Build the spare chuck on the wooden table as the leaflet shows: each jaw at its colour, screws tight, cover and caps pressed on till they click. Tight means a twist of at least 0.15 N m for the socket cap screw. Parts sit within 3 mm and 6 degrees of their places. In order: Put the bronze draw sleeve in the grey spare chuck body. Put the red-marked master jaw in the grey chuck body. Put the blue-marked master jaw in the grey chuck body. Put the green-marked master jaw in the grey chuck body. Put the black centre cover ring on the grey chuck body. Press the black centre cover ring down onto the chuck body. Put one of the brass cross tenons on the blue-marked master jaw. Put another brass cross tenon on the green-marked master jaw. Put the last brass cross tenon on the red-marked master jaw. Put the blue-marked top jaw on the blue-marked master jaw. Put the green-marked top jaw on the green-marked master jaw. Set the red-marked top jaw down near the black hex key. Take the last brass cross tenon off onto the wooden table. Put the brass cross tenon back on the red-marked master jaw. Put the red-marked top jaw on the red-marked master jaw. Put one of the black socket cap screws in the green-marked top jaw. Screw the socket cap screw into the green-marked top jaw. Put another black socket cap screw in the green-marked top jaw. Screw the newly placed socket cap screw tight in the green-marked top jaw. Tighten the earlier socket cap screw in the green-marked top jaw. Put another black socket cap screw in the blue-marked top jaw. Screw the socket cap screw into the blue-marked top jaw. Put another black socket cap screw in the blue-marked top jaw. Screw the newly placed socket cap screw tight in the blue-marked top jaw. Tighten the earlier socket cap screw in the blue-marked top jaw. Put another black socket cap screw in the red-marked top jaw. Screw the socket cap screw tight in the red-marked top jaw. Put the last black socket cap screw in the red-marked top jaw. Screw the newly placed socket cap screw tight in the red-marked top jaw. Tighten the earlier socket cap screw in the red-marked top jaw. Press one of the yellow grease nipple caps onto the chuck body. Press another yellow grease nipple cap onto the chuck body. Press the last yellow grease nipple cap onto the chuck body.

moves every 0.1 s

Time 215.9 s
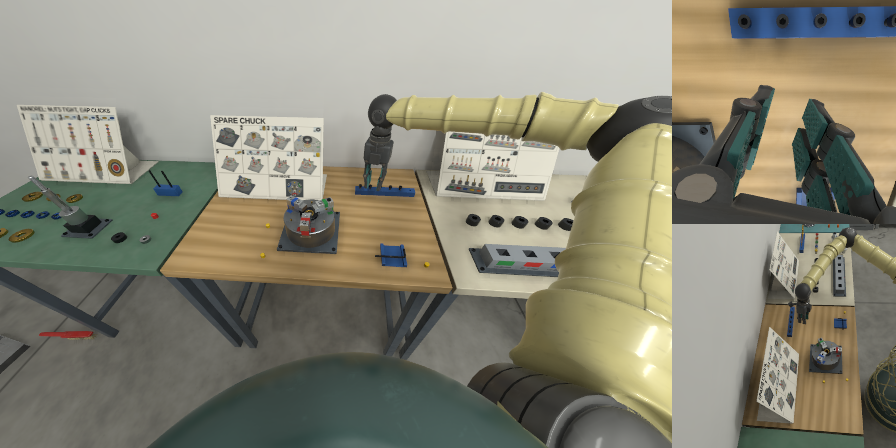C545 R537615420500600500594500466030e632542350 E485545

R541512526500488500500e515513492
R540512526501488500500e513512493
R540512525501489499500e511511494
R538511524500489499500e509510495
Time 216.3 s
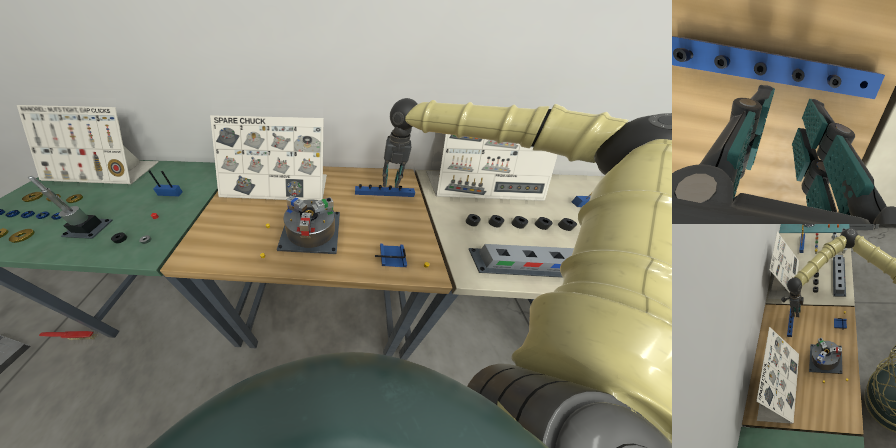C545 R553620430500600500598500481030e638548346 E485545

R535510523500490499500e507509496
R527508517501492500500
R517505511501495500500
R507501505501498499500
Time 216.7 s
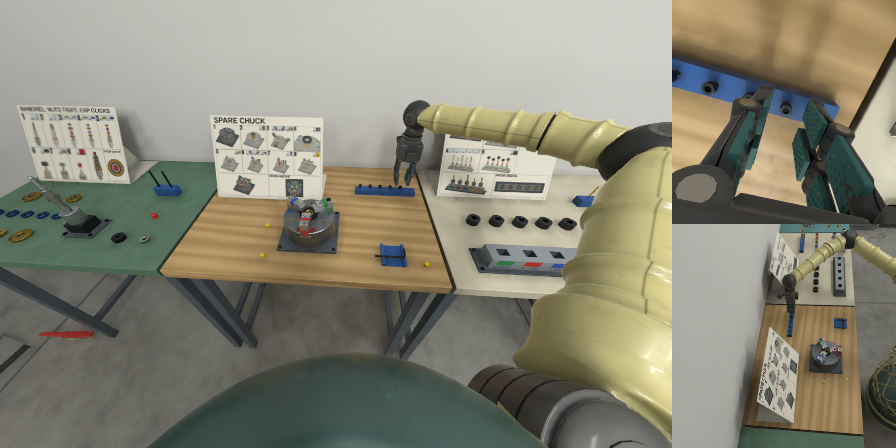C545 R566623438499600500600501493030e640551345 E485545

R501500501
hold
R500499499500500500500
hold
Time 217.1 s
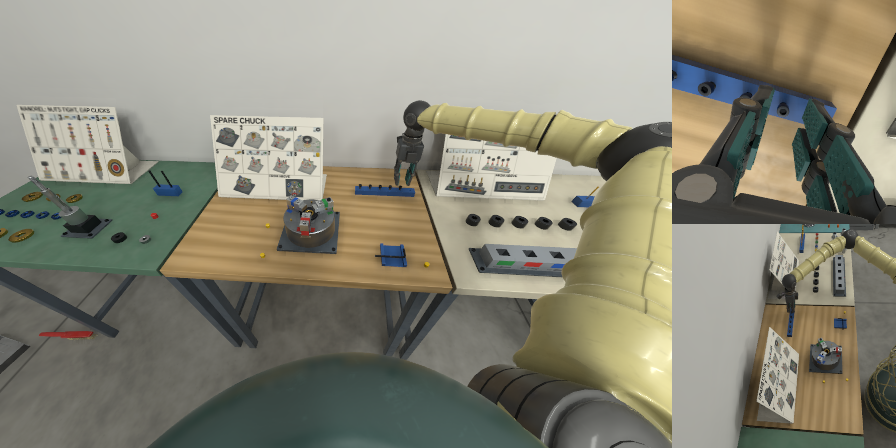C545 R566623438500600500600500494030e640551345 E485545

R499499500500500500496
R499502499
R499506498500500500491
R499511498
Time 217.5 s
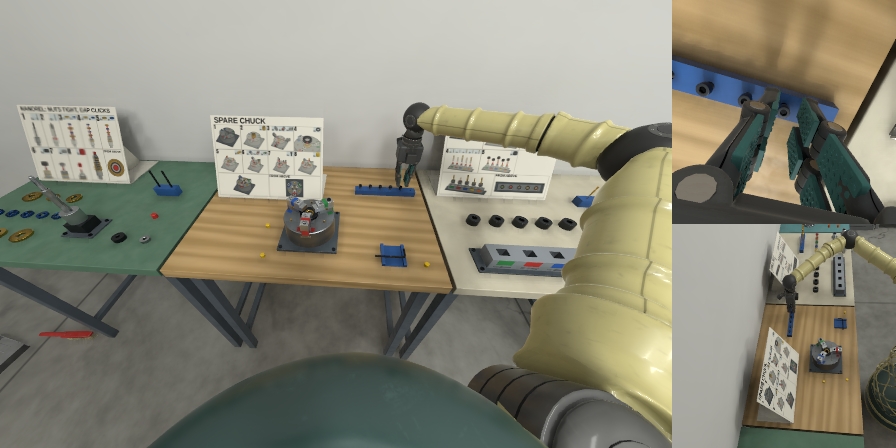C545 R566625437500600500600500494020e640551345 E485545

R499513499
R499511499
R499508499
hold
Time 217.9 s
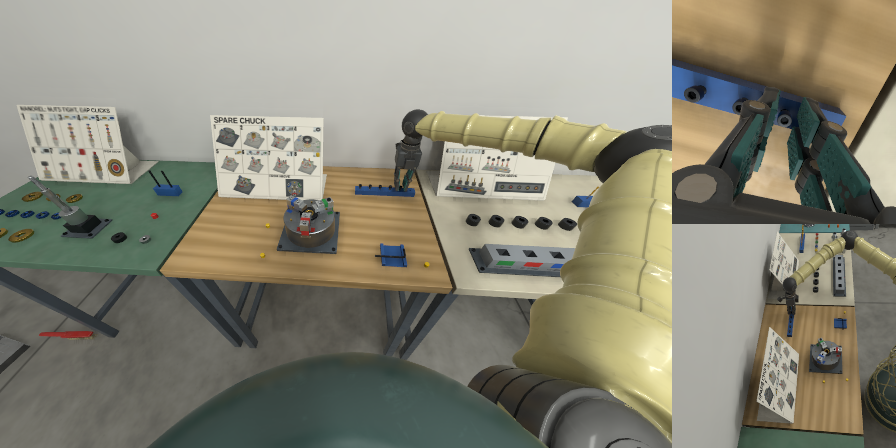C545 R566630437500600500600500494020e640552346 E485545

hold
R500499500500500500480
hold
hold
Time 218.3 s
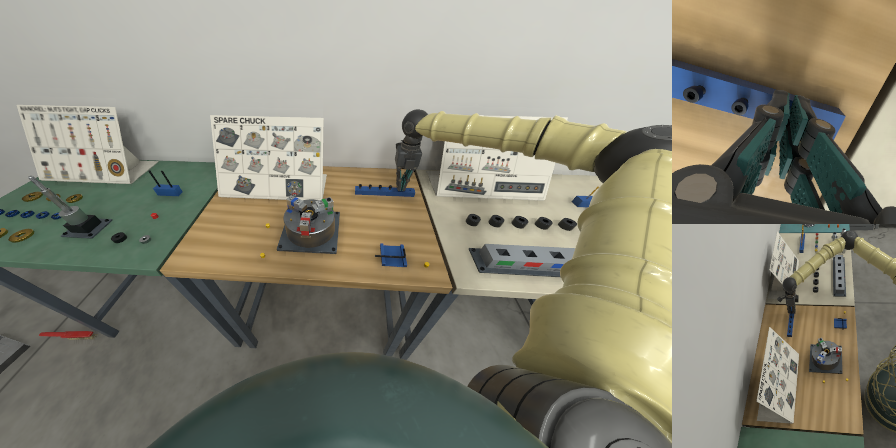C545 R566630437500600500600500494004e640552346 E485545

hold
R499500499
hold
hold
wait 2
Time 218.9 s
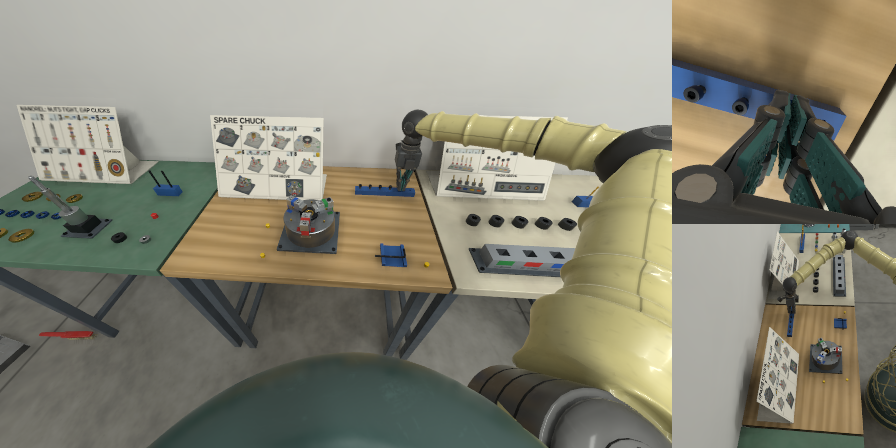C545 R566630437500600500600500494003e640552345 E485545

R499496500
R499492500
R499484500e501499499
R498477498
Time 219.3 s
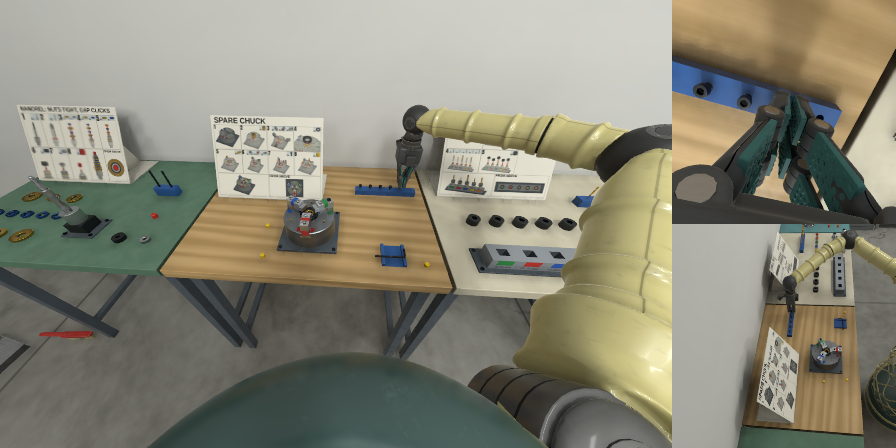C545 R566625437500600500600500494003e640552345 E485545

R492474494500498500500
R484474490500496500500
R472477484500494499500
R463481478500493499500e492492505
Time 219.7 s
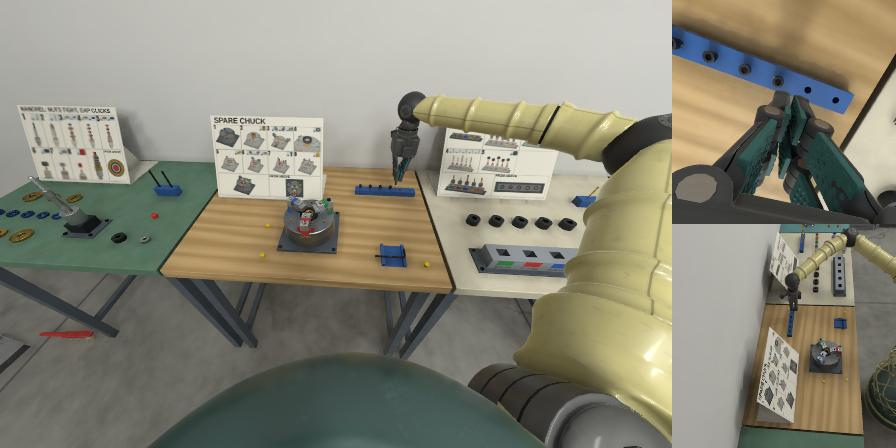C545 R557615432500600500600500501003e639547345 E485545

R458483475500492500500
R457485473499492501500
R456485473499492501500
R456485474500491500500e483489510
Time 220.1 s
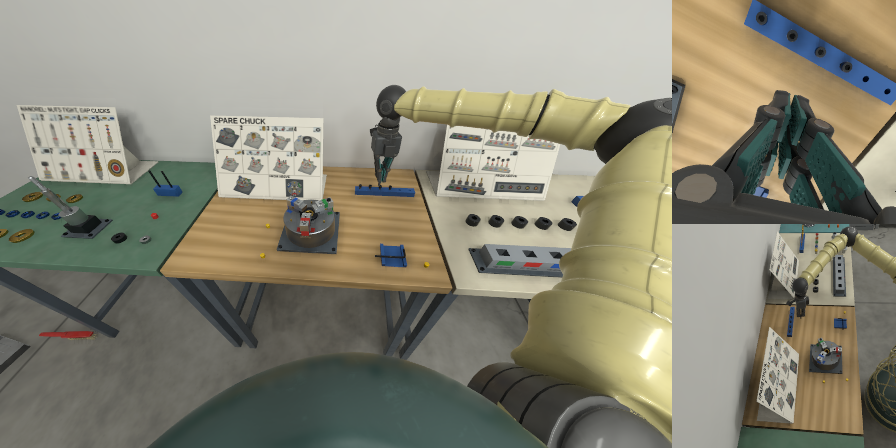C545 R538608420500600500599500513003e634542348 E485545

R456485474500491500500e483490510
R456486473499492500500e481489511
R456486473499492501500e479488511
R456486473499491501500e477487511
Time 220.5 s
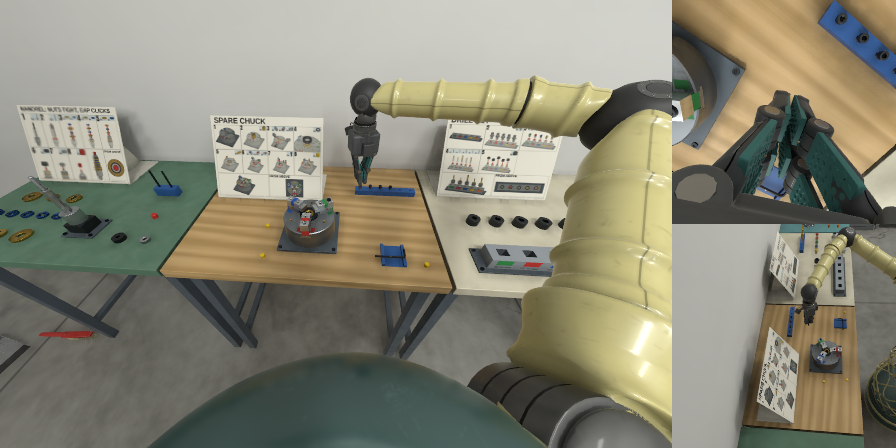C545 R519602409500600500597500526003e626537352 E485545

R456487473500491500500e476487511
R456489474500492500500e474487512
R456493473499492500500e473488512
R457497473499492501500e471490512
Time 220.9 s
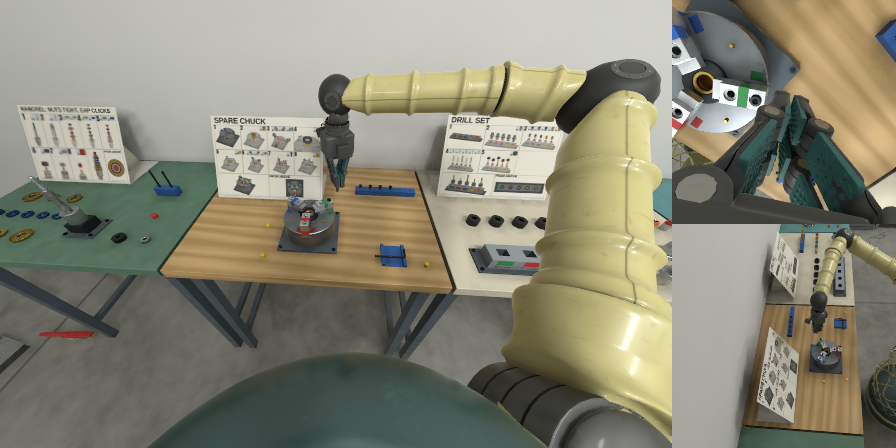C545 R500598397501600500593499538003e614531358 E485545

R462502477500493501500e474494511
R470506482500494501500e479498510
R482507489e487501507
R492506495500498500500
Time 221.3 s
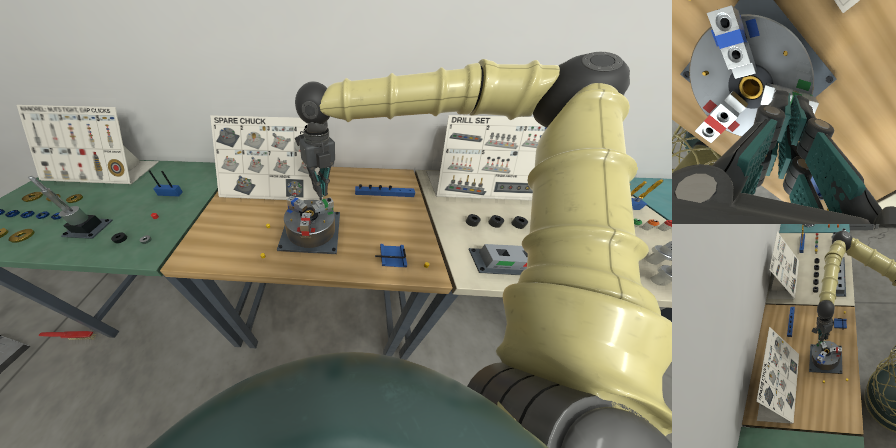C545 R489601390500600500590500544003e605530362 E485545

R498503498500499500500
hold
R500500500
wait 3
R500500500
hold
hold
R500501500
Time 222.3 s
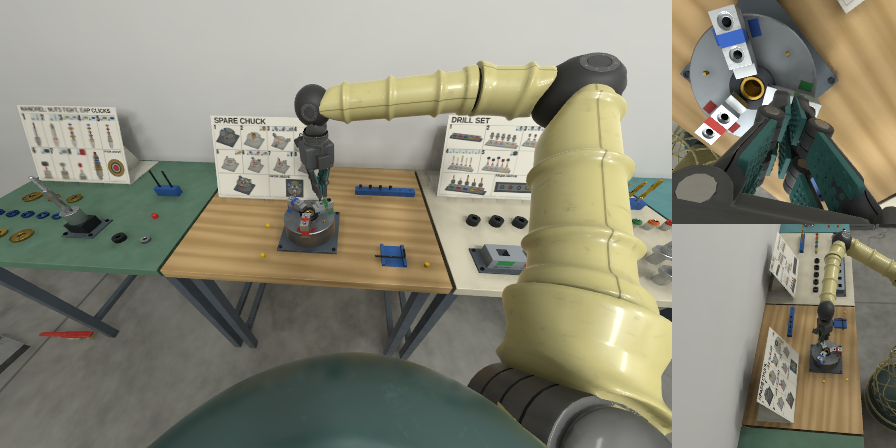C545 R489601390500600500589500545003e604530362 E485545

R500504500
R500505500499500501500
R500505500
R500505500
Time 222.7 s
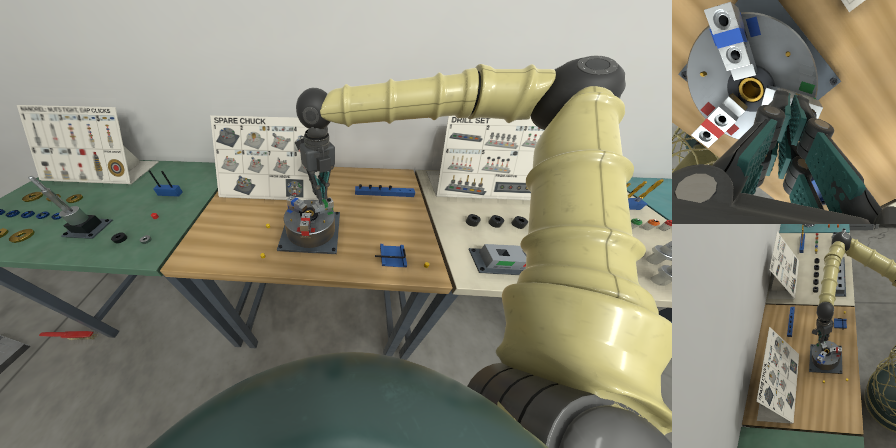C545 R489604390499600499589501545003e605531362 E485545

R499504499
R499504499
R500504500
R500505500
